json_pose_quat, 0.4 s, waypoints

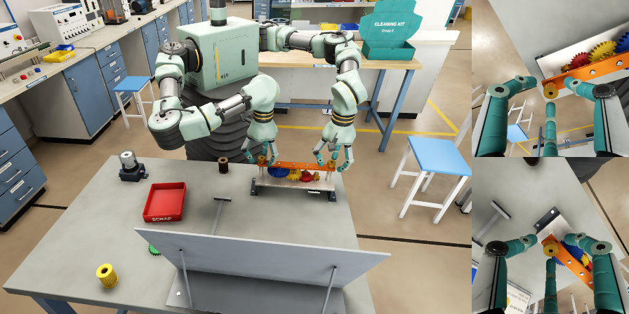R 437 -138 136, 0 0 -100, 45 89 0, 50, tips 0 -32 146, 29 17 147, -28 17 147. L 598 21 136, 0 0 -100, -60 -80 0, 51, tips 0 33 147, 29 -17 146, -30 -17 147. Base. Camera 960 -620 687, -64 46 -61, 60 80 -3
{"right": {"position": [0.437, -0.138, 0.136], "rotation": [0.001, -0.234, -0.972, 0.002], "gripper": 0.050, "thumb": [0.000, -0.032, 0.146], "index": [0.029, 0.017, 0.147], "middle": [-0.028, 0.017, 0.147]}, "left": {"position": [0.598, 0.021, 0.136], "rotation": [0.000, 0.948, -0.319, -0.001], "gripper": 0.051, "thumb": [0.000, 0.033, 0.147], "index": [0.029, -0.017, 0.146], "middle": [-0.030, -0.017, 0.147]}, "base": [0.000, 0.000, 0.000]}

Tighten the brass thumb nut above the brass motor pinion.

{"right": {"position": [0.437, -0.138, 0.144], "rotation": [0.000, -0.226, -0.974, 0.003], "thumb": [0.000, -0.033, 0.146]}, "left": {"position": [0.598, 0.021, 0.144], "thumb": [0.000, 0.034, 0.147], "index": [0.030, -0.017, 0.146], "middle": [-0.029, -0.016, 0.147]}, "base": [0.000, 0.000, -0.001]}
